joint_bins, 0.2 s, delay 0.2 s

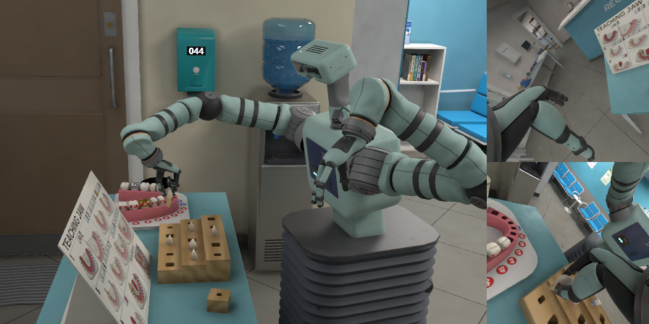R joints 111 39 -102 59 -101 141 -24, 534 -159 145, 1 0 -100, -99 -15 -1, 8, tips 13 24 104, 13 51 106, 5 38 53. L joints 122 132 -67 127 139 -123 93, 318 449 360, 0 -1 -100, -86 -50 0, 81, tips 13 10 103, 18 -89 104, 3 -90 105. Torso joints 184. Base. Camera 770 1309 736, -29 -90 -32, -96 29 3

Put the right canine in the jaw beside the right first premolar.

142 143 115 165 111 106 88 0 128 128 128 128 128 128 128 128 128 128 128 128 128 128 128 128 255 128 128 128 128 128 128 128 128 128 128 128 128 128
